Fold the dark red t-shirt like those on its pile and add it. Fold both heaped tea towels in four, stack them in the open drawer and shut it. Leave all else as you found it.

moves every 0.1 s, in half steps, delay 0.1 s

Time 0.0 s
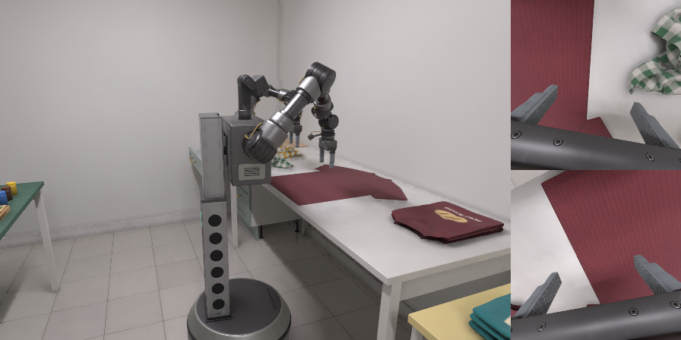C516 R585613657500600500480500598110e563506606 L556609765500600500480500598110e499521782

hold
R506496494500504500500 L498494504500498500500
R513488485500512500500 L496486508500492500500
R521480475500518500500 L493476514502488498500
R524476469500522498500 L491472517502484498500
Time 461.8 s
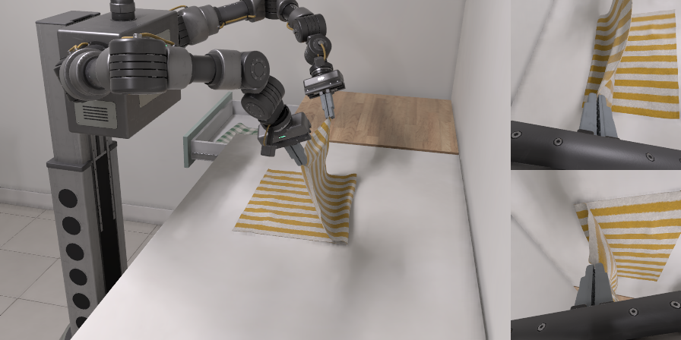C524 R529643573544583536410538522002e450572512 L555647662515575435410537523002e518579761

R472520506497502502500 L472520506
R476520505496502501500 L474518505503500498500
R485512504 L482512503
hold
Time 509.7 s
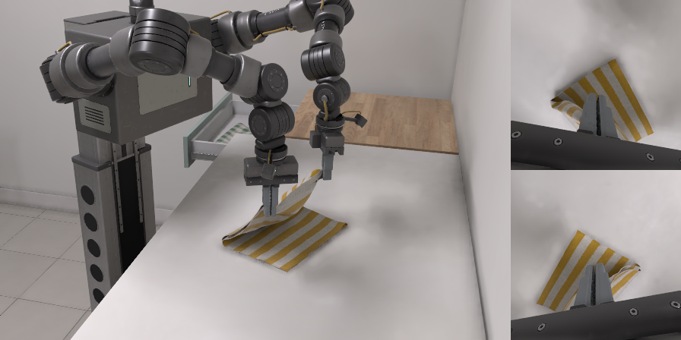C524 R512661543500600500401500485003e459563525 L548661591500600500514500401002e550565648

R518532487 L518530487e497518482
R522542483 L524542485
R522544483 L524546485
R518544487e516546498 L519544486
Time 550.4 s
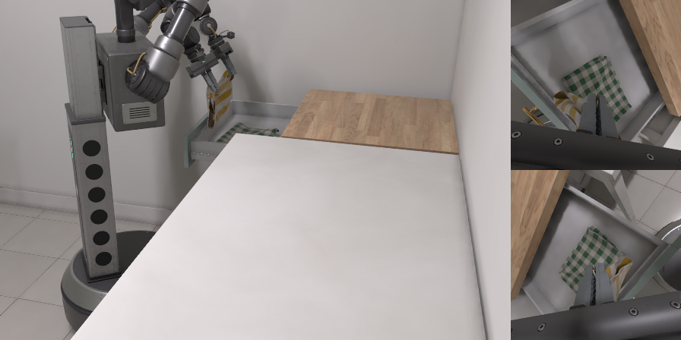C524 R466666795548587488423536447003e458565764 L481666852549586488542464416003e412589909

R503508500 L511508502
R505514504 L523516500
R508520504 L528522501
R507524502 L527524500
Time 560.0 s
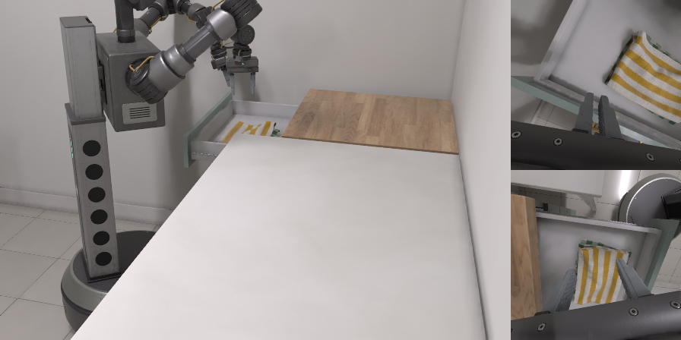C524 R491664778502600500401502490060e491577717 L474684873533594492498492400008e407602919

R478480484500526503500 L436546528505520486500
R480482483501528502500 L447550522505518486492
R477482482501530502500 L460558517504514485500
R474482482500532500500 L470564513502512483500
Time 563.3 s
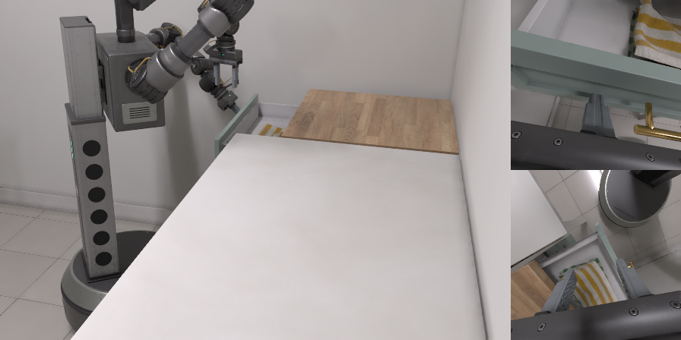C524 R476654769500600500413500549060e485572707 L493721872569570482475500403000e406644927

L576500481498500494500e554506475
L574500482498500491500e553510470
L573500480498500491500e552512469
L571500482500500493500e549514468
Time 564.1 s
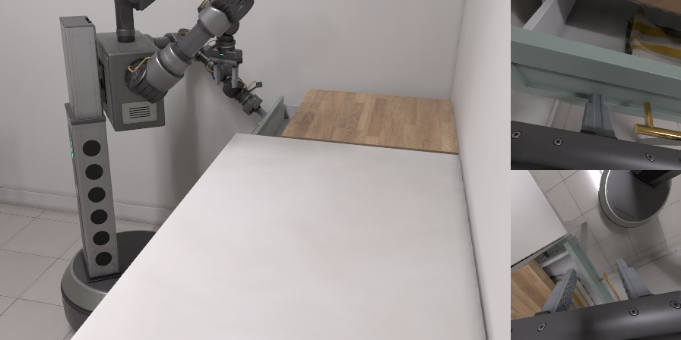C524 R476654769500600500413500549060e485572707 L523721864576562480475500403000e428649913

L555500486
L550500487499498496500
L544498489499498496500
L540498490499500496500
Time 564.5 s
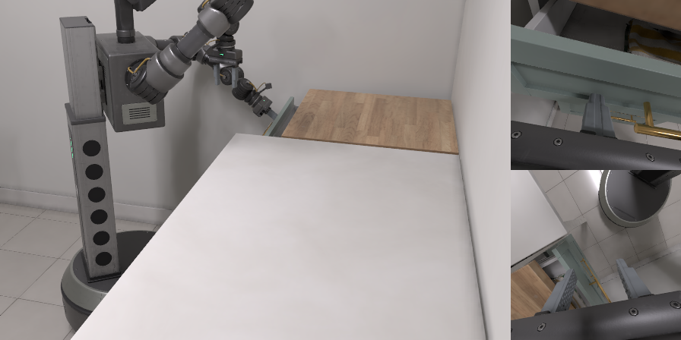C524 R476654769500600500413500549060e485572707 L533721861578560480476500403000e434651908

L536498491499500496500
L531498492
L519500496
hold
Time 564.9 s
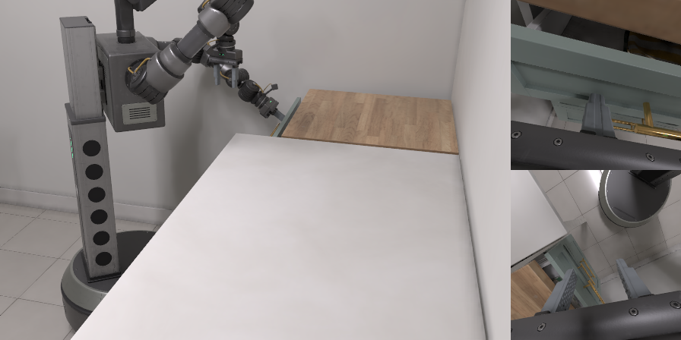C524 R476654769500600500413500549060e485572707 L540721860579558480476500403000e437652904

L500500500
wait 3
L498500501
L498502504
hold
hold
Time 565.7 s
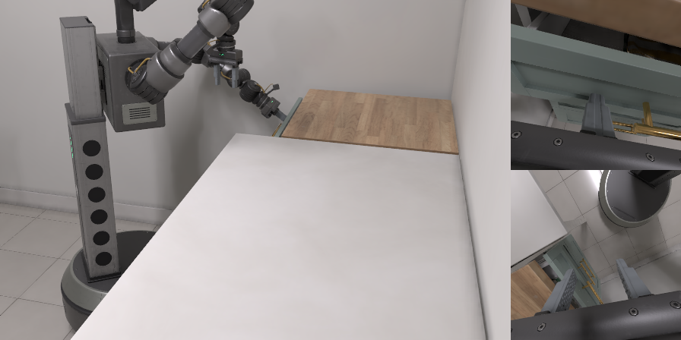C524 R476654769500600500413500549060e485572707 L540721860579558480476500403000e437652904

hold
L506500498499500498500
L510500497499500496500
L518500494499500496500
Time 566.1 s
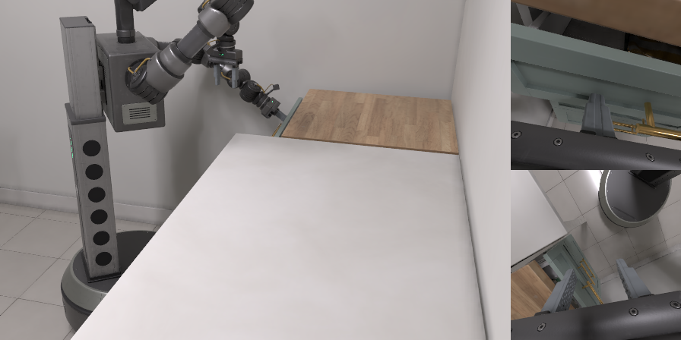C524 R476654769500600500413500549060e485572707 L541721860580557480476500403000e437653904

L524498492498500494500
L533498490497500492500
L537498490498500491500
L542498489498500491500
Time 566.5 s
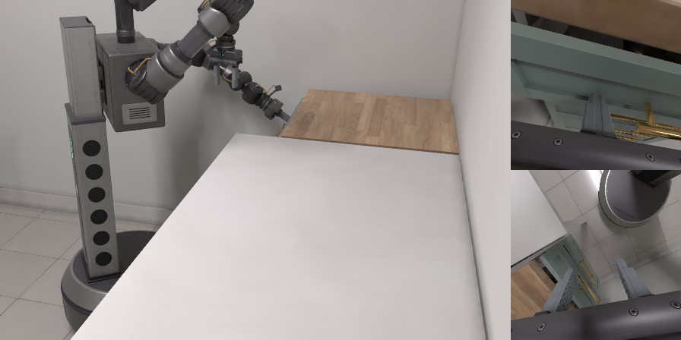C524 R476654769500600500413500548060e485572707 L546721858582553479476500403000e439656901

L542498489498500491500
L542498489
L537498490499500496500
L533498490499500496500
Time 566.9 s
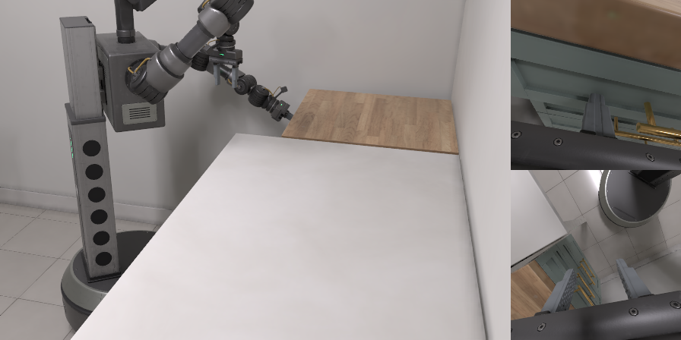C524 R476654769500600500413500549060e485572707 L554721856584549479476500403000e443659895

L527500492499500496500
L521500494
L513502498
L506500501
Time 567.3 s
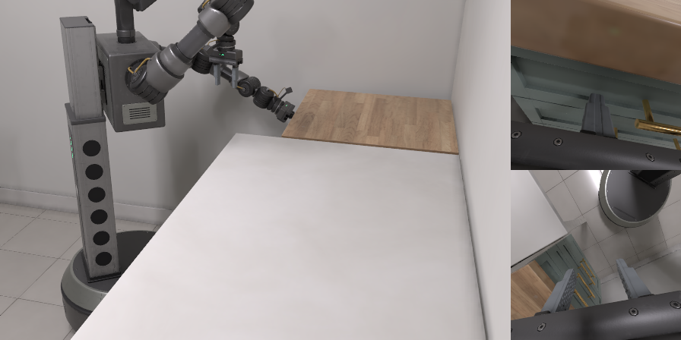C524 R476654769500600500413500549060e485572707 L559721855585547478476500403000e446660891

hold
hold
L502500499
L504500499
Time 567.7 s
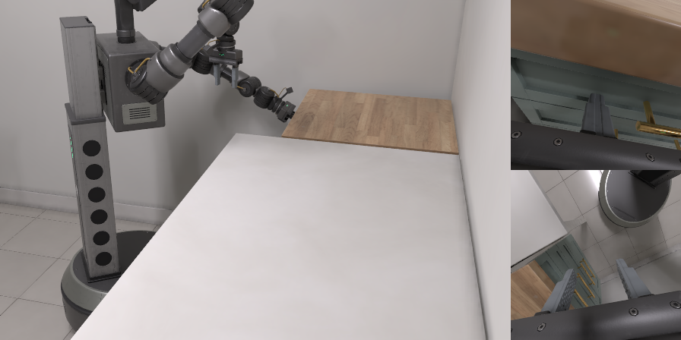C524 R476654769500600500413500549060e485572707 L559721855585547479476500403000e446660891

L506500498
L508500497
hold
hold
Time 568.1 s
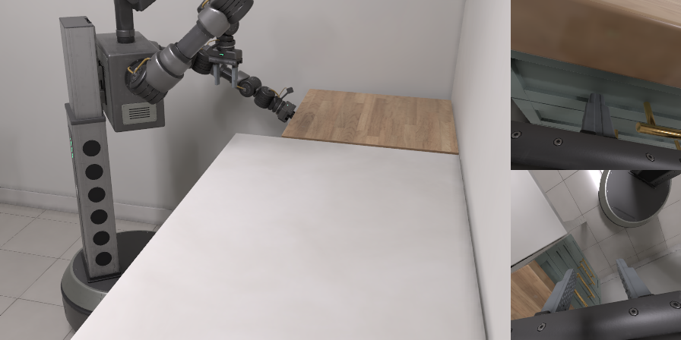C524 R476654769500600500413500548060e485572707 L559721855585548479476500403000e446660890

hold
L485498504499500498510
L463494508499500498509
L444492515
L435486516502500499509
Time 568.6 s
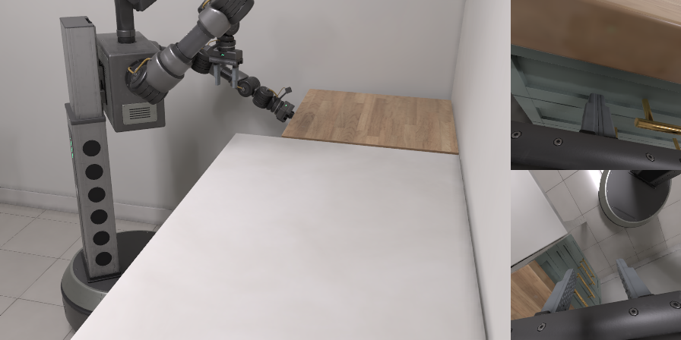C524 R477654769500600500413500549060e485572707 L555720856586547478476500403008e442659896

L432484519e455478556
L430480517500500500518e454472555
L429474516
L427470512498500501515
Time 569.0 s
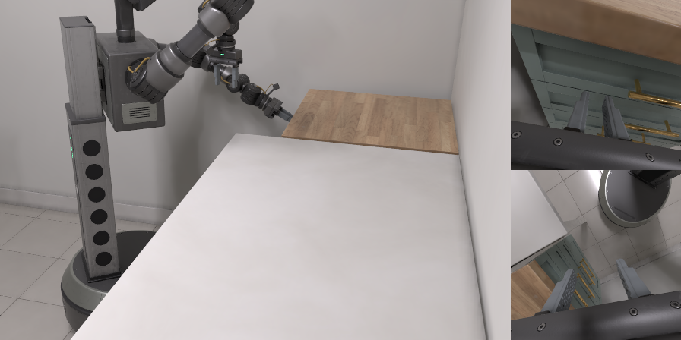C524 R476654769500600500413500549060e485572707 L541717859586547479476500403026e433654907

L427462510
L428458507500502500518
L432452503
L436450501500500500520
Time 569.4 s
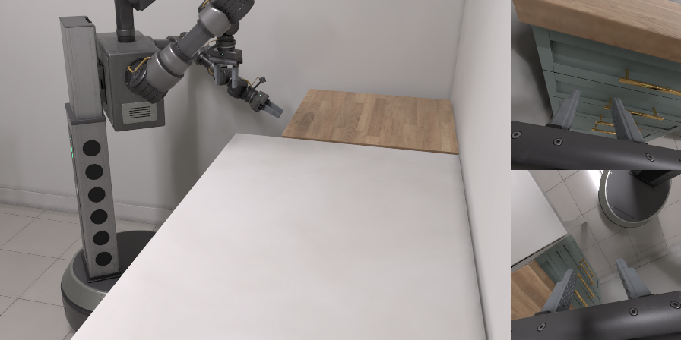C524 R476654769500600500413500548060e485572707 L527709862586547479476500403058e423649917

L442448499500500500500
L446448498500500500518
L453450498e467460522
L459456496
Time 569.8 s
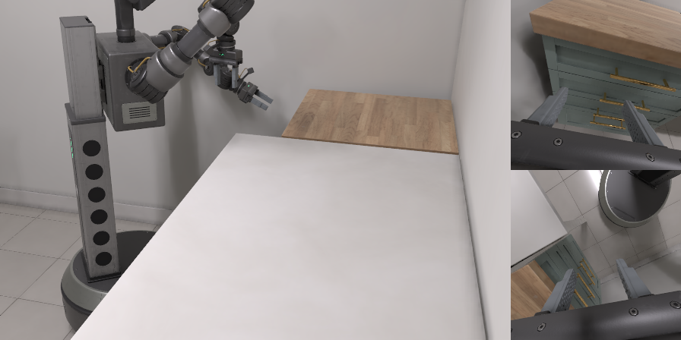C524 R476654769500600500413500549060e485572707 L515699861586547479476500403089e415642923

L475472496
hold
hold
hold
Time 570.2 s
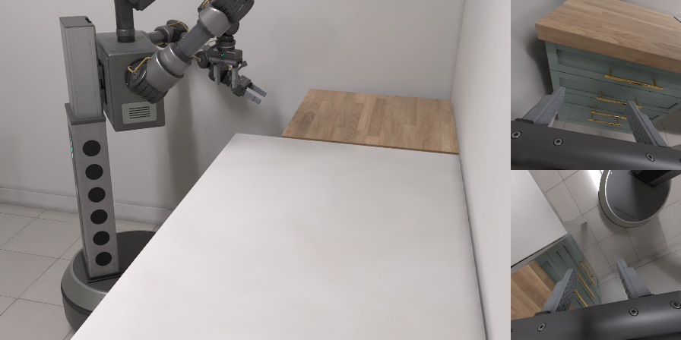C524 R476654769500600500413500549060e485572707 L511694861586547479476500403089e412640924

hold
hold
L502498499
hold
hold
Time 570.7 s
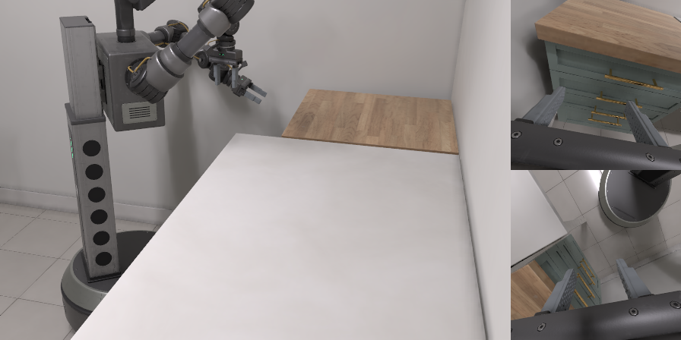C524 R476654769500600500413500549060e485572707 L511694861586547479476500403089e413639924

hold
hold
hold
hold
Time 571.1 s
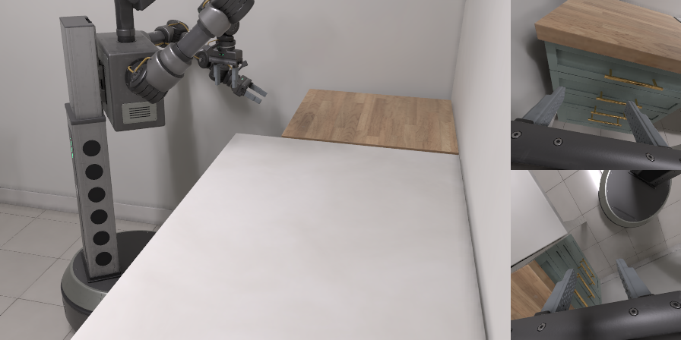C524 R476654769500600500413500548060e485572707 L511694861586547479476500403089e413639924

hold
hold
hold
hold
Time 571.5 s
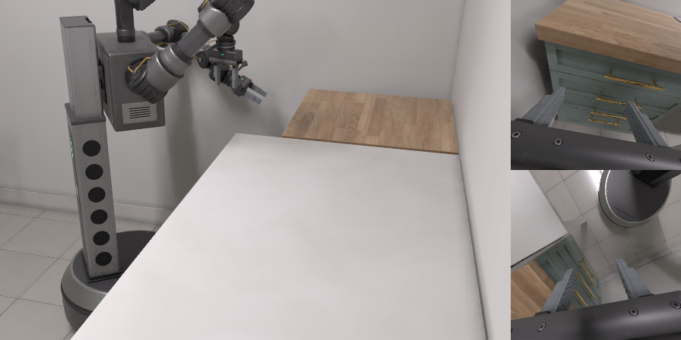C524 R476654769500600500413500549060e485572707 L511694861586547479476500403089e413639924

done
